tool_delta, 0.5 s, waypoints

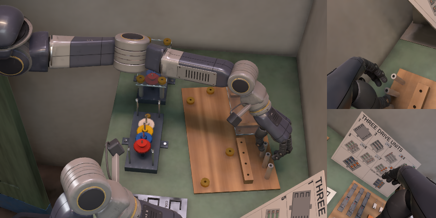R 3 861 395, 0 100 0, 100 0 -9, 96, tips 15 -12 123, 21 106 124, 4 106 125, -13 107 122, -28 104 102. L 295 1083 756, 0 100 0, -86 0 51, 24, tips 15 -27 124, 23 -67 126, 6 -66 125, -10 -40 66, -21 -39 59. Base. Camera 1166, 1 77 64, 100 -1 0

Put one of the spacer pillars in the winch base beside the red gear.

R500500500500500500500 L500500516499499500501t500500500i500500500m500500500r500500500l500500500 B500500500
